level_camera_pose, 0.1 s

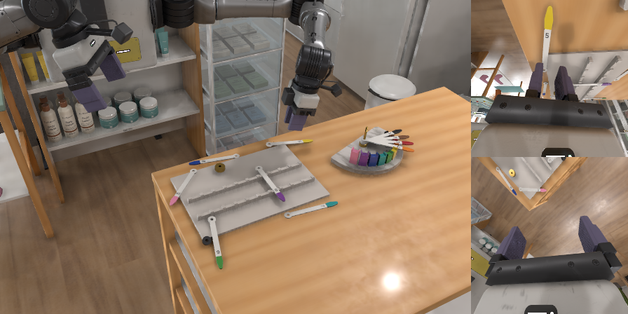R -242 432 725, 34 94 -2, -14 3 -99, 94. L 152 687 976, -19 98 -6, 19 -3 -98, 24. Base. Camera 768, 0 64 77, 100 0 0
R439608431534594498486503401094 L538672494481598494519497402024 B500500500

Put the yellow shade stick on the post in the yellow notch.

R440608431 L533673495480598493525498403024
